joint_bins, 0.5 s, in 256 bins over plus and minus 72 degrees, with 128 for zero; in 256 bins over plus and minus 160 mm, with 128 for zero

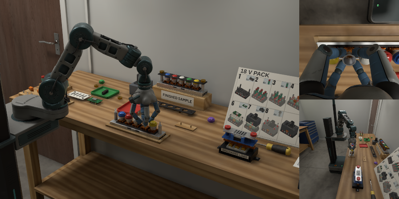R joints 82 -29 24 101 1 55 -98, 318 -480 70, 0 0 -100, 71 70 -1, 28, tips 0 -22 157, 23 0 157, 0 25 157, -24 0 157. Torso joints 588. Base. Camera -1007 -1400 875, 76 51 -40, 56 -83 0

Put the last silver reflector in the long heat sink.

128 128 130 129 128 125 128 21 128 128 128 128 129 128 128 128 128 128 129 129 128 128 128 128
